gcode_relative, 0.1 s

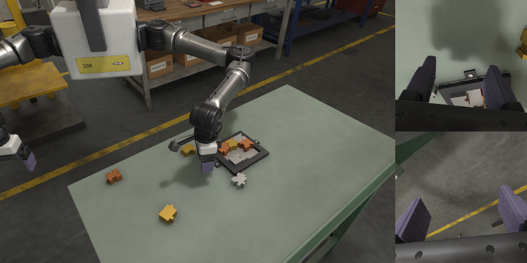R 529 -240 99, 0 0 -100, 0 -100 0, 94. L 565 340 69, -1 0 -100, -100 -2 1, 64. Base. Camera 1139 226 690, -75 12 -65, 16 99 0

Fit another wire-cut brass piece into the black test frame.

T2 G91 G1 X19.7 Y-18.9 Z-0.7 A0.0 B-0.2 C-6.2 S64.2
